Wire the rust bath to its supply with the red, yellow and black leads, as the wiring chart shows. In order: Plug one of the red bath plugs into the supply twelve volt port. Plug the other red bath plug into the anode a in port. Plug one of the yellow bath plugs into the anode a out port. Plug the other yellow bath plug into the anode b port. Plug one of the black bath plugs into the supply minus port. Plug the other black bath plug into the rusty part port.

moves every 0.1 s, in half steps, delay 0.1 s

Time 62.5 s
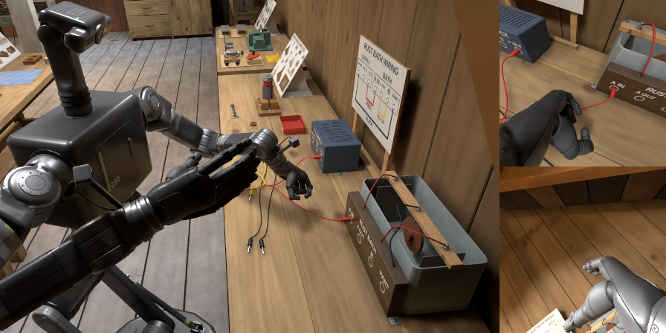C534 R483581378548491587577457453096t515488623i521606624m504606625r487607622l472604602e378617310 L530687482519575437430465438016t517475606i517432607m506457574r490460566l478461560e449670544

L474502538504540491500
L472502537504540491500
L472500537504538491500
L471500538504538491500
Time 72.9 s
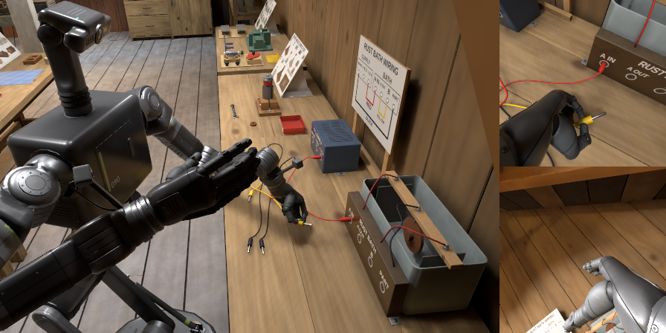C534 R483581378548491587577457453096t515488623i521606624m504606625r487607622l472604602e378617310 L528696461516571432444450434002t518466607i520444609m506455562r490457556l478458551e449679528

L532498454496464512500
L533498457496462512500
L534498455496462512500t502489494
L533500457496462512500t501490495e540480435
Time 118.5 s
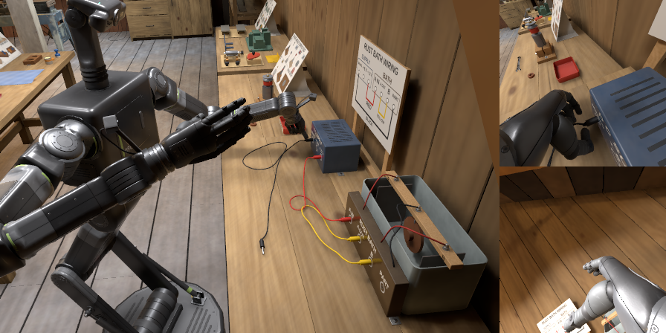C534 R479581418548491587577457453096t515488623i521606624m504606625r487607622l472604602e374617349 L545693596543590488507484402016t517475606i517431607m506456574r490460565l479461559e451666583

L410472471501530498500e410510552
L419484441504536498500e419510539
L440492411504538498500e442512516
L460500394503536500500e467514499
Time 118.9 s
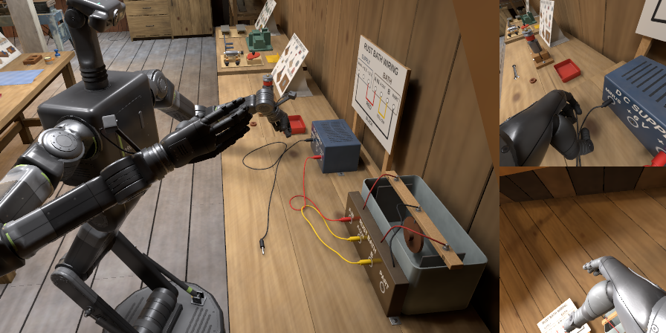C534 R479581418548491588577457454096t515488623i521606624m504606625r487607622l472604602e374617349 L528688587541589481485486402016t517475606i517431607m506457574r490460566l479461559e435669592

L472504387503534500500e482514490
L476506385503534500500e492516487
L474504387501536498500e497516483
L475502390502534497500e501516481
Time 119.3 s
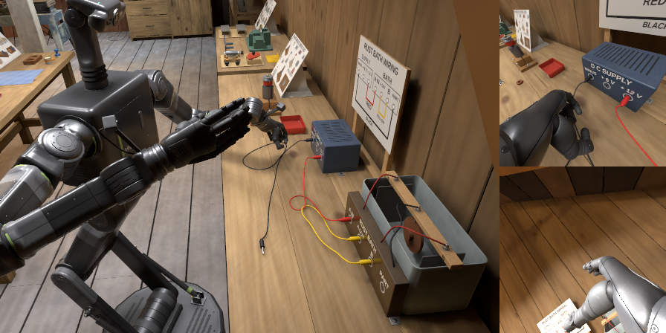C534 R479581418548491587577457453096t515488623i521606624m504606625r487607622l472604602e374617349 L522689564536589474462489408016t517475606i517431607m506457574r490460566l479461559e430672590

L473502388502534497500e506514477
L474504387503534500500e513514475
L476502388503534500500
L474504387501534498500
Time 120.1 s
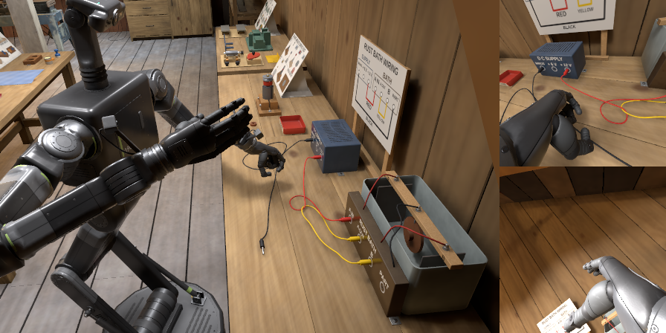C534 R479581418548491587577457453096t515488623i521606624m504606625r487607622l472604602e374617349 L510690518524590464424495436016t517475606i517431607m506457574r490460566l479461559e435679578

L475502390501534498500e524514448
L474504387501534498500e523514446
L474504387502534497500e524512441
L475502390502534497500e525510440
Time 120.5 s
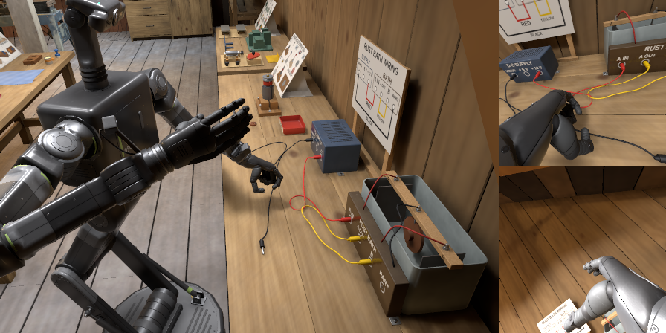C534 R479581418548491587577457453096t515488623i521606624m504606625r487607622l472604602e374617349 L504691495516591461410497456016t517475606i517431607m506457574r490460566l479461559e441681567

L475502390504534498500e525508437
L477504393503534500500e525504437
L480508403501532498500e518500447
L488524430501524498500e509502470
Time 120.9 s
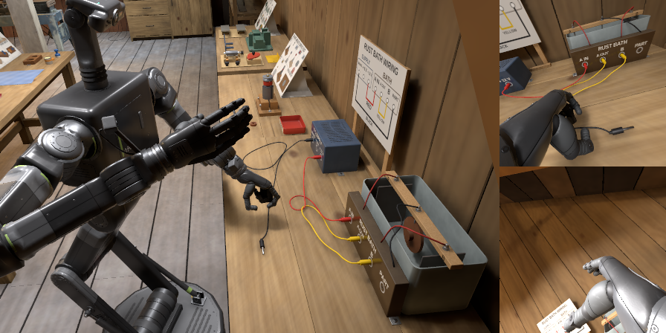C534 R479581418548491587577457453096t515488623i521606624m504606625r487607622l472604602e374617349 L499692472508592460402499478016t517475606i517431607m506457574r490460566l479461559e446683554

L495532462501516498500
L499524487500508500500
L500508500
hold
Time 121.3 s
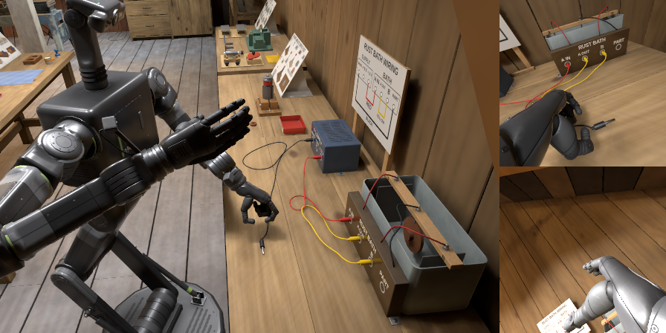C534 R479581418548491587577457453096t515488623i521606624m504606625r487607622l472604602e374617349 L498697464505592461401500488016t517475606i517431607m506457574r490460566l479461559e447683550

hold
hold
hold
hold
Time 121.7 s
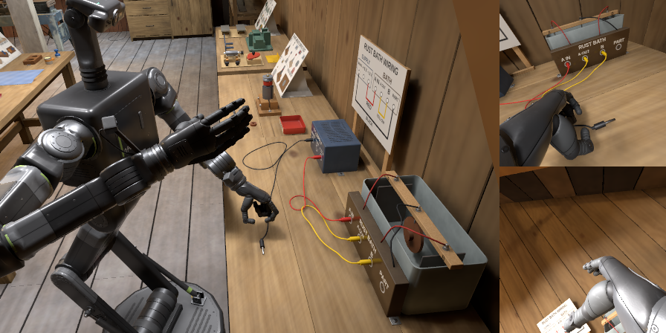C534 R479581418548491587577457453096t515488623i521606624m504606625r487607622l472604602e374617349 L498697464505592460401500488016t517475606i517431607m506457574r490460566l479461559e447683550

L502500504
hold
hold
hold
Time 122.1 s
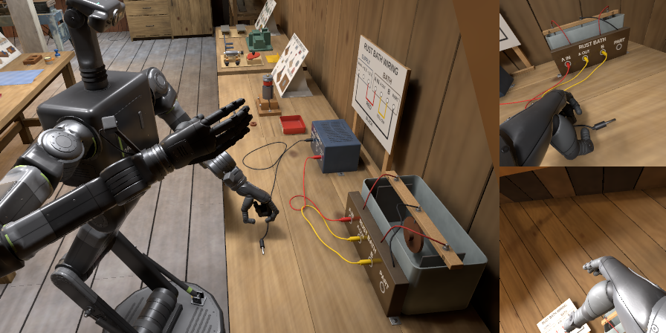C534 R479581418548491587577457453096t515488623i521606624m504606625r487607622l472604602e374617349 L498697465505592460401500488016t517475606i517431607m506457574r490460566l479461559e447683551

L502520490500502500500
L504542476
L503552471497504500500
L501546474
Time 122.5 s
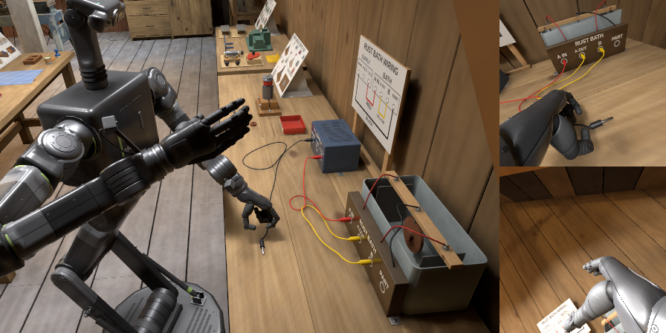C534 R479581418548491587577457453096t515488623i521606624m504606625r487607622l472604602e374617349 L498703461504592461401500489016t517475606i517431607m506457574r490460566l479461559e446684549

L503538482
L501530488
L501526491
L500524493
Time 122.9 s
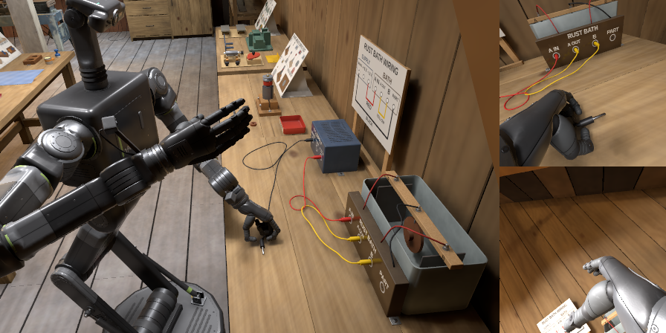C534 R479581418548491587577457453096t515488623i521606624m504606625r487607622l472604602e374617349 L499710458504591460400500490016t517475606i517431607m506457574r490460566l479461559e444685547

L501514496
hold
hold
L500502503t500498501i500502501
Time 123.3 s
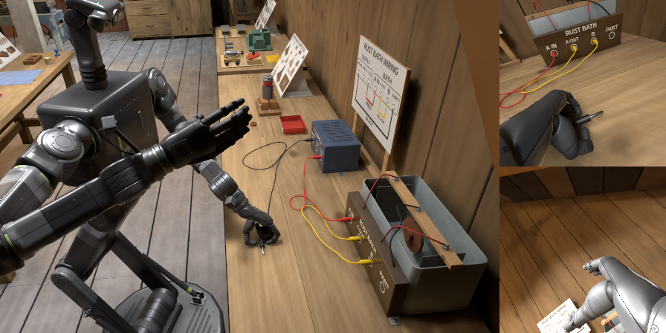C534 R479581418548491587577457453096t515488623i521606624m504606625r487607622l472604602e374617349 L499712457504591459401500490015t517474606i517431607m506457574r490460566l479461559e443686546

Lt500496501i500504501
Li500505501
Lt500497500i500505500
Lt500498500i501505500
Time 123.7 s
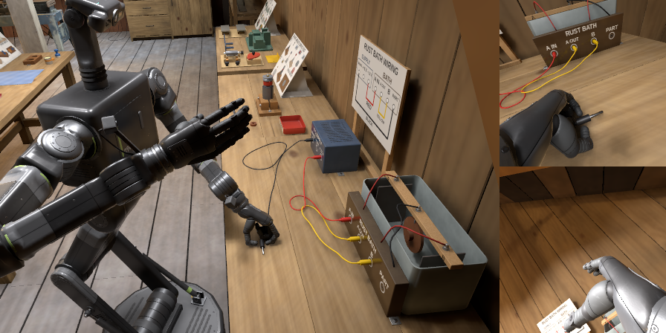C534 R479581418548491587577457453096t515488623i521606624m504606625r487607622l472604602e374617349 L499712457504591459401500490010t518471606i517435608m506457574r490460566l479461559e443686546

Lt500498500i501505500
Lt500498500i501505500
Lt499497500i500505500
Lt499497500i500505500
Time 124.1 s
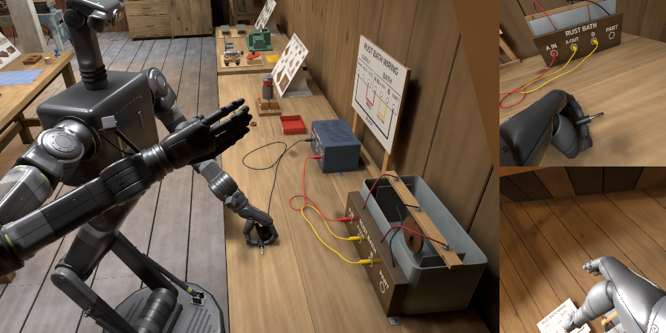C534 R479581418548491587577457453096t515488623i521606624m504606625r487607622l472604602e374617349 L499712457504591459401500490005t518469606i519441608m506457574r490460566l479461559e443686546

Li499500500
Lt500494497i501507496m500500499r500500499l500500499
Lt502487493i503513492m500500497r500500497l501500497
Lt502481489i504518488
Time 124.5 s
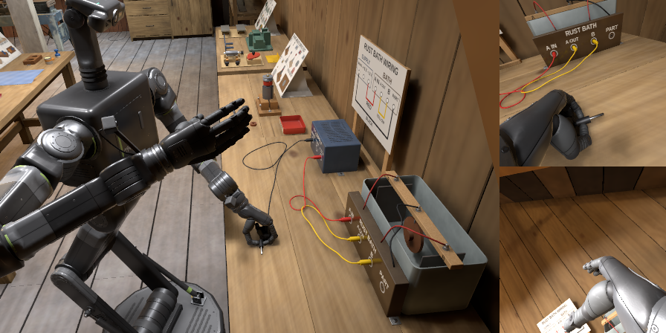C534 R479581418548491587577457453096t515488623i521606624m504606625r487607622l472604602e374617349 L499712457504591459401500490002t518467606i518443607m506457573r490460565l478461559e443686546

Lt502482490m500500497r500500497
Li504517490m500500497r500500497l501500498
L503486502500498500500m500500497l500500498e511496498
L507462497499494502500t502482490m500500497r500500497l500500498e518492485
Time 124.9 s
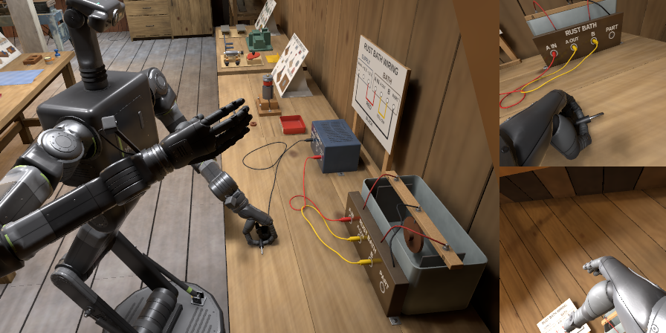C534 R479581418548491587577457453096t515488623i521606624m504606625r487607622l472604602e374617349 L499712457504591459401500490001t518466605i519443607m506457569r490460561l479461556e443686546

L514438498499490502500t502483491m500500497r500500497l500500498
L517428500498484503500t501488494i503513493m500500497l500499498
L520438509497478505500t501492496i502509496m500500497r500499497l500499498
L518458520495472504500m500500497l500499498
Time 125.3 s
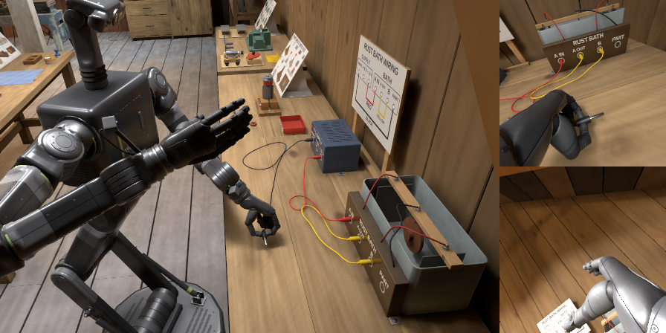C534 R479581418548491587577457453096t515488623i521606624m504606625r487607622l472604602e374617349 L501701456506591459402498481001t518466606i518443608m506457565r490460558l479460553e446684542

L517480531494466505500m500499498
L517492539494464505500i501510494r499499499l500499499
L519494543494462505500e495504494
L519496545494462505500
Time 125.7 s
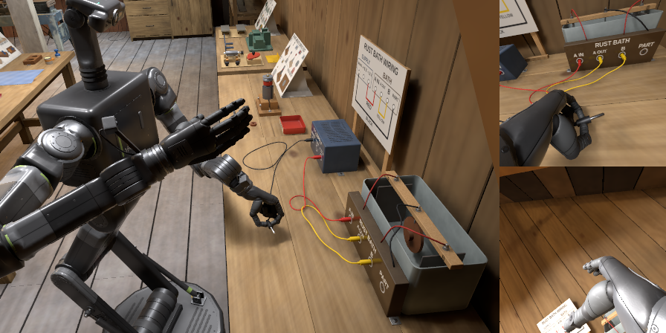C534 R479581418548491587577457453096t515488623i521606624m504606625r487607622l472604602e374617349 L505697462513589457409493459001t518466606i518443608m506456563r490459556l478459551e446685539

L521498547494462505500m500499500r500498500
L519498545494464505500
L521498547494462505500
L522496545495462507500
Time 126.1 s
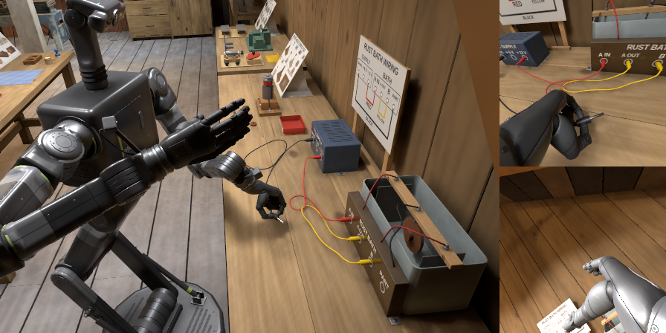C534 R479581418548491587577457453096t515488623i521606624m504606625r487607622l472604602e374617349 L510696472521588457423488437002t518466606i518443608m506455563r490457556l478459551e444686538

L521496544495462507500
L519496545494464505500e504498491
L519498545494464505500e505496493
L521498547494462505500
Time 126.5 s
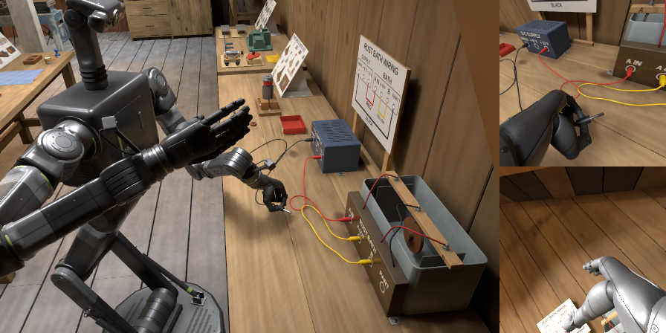C534 R479581417548491587577457453096t515488623i521606624m504606625r487607622l472604602e374617349 L514696480528587460443481420002t518466606i518443608m506455563r490457556l478459551e443686535

L521496544494462505500
L521496544494462505500
L522496545494462505500
L521496544494464505500
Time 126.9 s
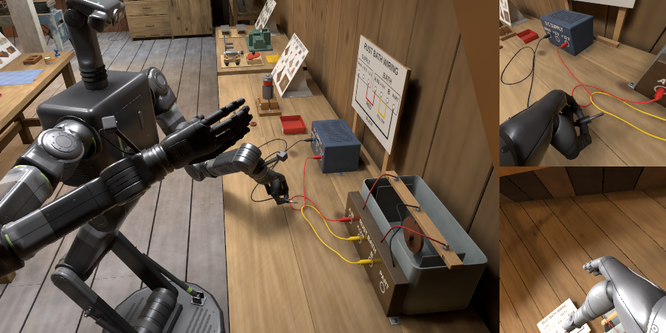C534 R479581418548491587577457453096t515488623i521606624m504606625r487607622l472604602e374617349 L519695489534587464466476409002t518466606i518443608m506455563r490457556l478459551e444685533

L521496547495462507500
L522496545495462507500
L522496545494462505500e507492466
L521496544494464505500e497494452
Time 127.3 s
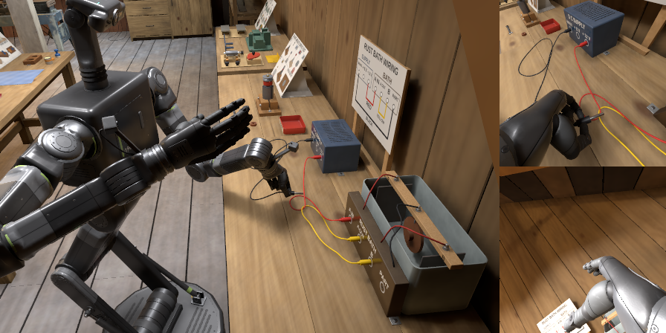C534 R479581418548491587577457453096t515488623i521606624m504606625r487607622l472604602e374617349 L523695498539587470493471405002t518466606i518443608m506455563r490457556l478459551e447684530

L519496543494464505500t500491496i502511494e497490444
L519496543494464505500t501489495i503513492e504484449
L518496537495468504500t501487494i503514491e509484460
L515498530497476505500t501485492i503516490e511486471
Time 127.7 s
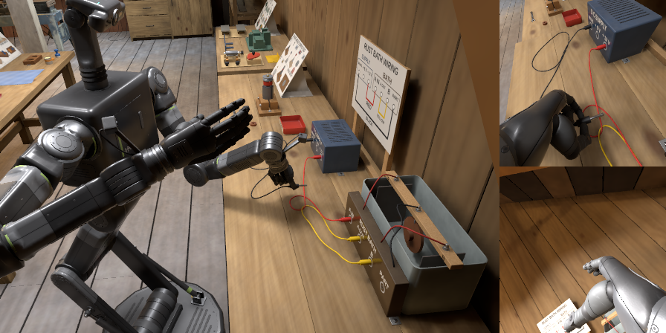C534 R479581417548491587577457453096t515488623i521606624m504606625r487607622l472604602e374617349 L527694507542587476518466407002t518466606i518443608m506455563r490457556l478459551e447682520

L509498521498484503500t501486492i503515490r500500499e508490481
Lt501490495i502511493m500500499l500499499
Lt500492496i501509494
hold
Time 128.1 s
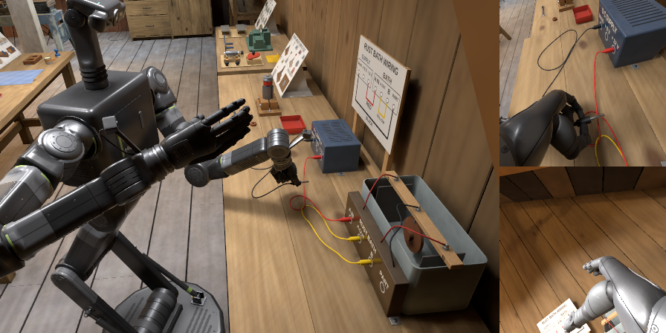C534 R479581418548491587577457453096t515488623i521606624m504606625r487607622l472604602e374617349 L529694510543588479527466410002t518466606i520444608m506455562r490457556l478458550e448679516

hold
B501499498
B504496489
B510491475
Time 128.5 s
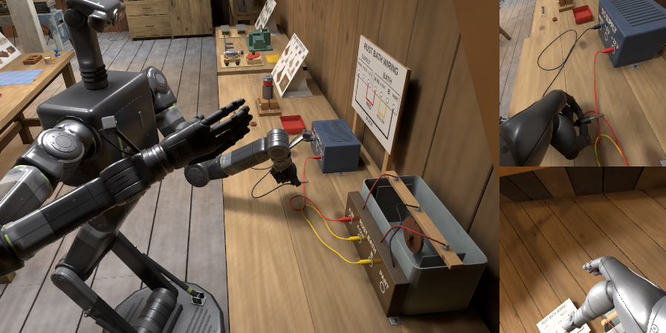C534 R479581417548491587577457453096t515488623i521606624m504606625r487607622l472604602e374617349 L529694510543588479526466410002t517466606i518443608m506455562r490457555l478458550e448680515

B516485459
B521480447
B525475436
L502500497 B527472429
